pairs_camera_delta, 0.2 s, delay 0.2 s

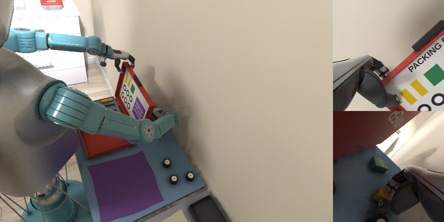R -69 61 1263, -23 54 81, -40 -81 43, 21, tips 15 29 124, 21 65 125, 4 64 125. L -220 -232 1170, 11 57 82, -88 44 -19, 50, tips 15 -14 124, 21 -79 125, 4 -79 125. Base. Camera 986, 16 -68 -72

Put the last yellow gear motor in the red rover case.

R: position x=+2 y=-3 z=-4 grip=-19 thumb thumb_x=+3 thumb_y=+29 thumb_z=-11 index index_x=-1 index_y=-19 index_z=-6 middle middle_x=+0 middle_y=-11 middle_z=-5 | L: grip=-1 thumb thumb_x=+0 thumb_y=+0 thumb_z=+0 index index_x=+0 index_y=+1 index_z=+0 middle middle_x=+0 middle_y=+0 middle_z=+0 | base forward=+0 left=+0 turn_left=+0.0
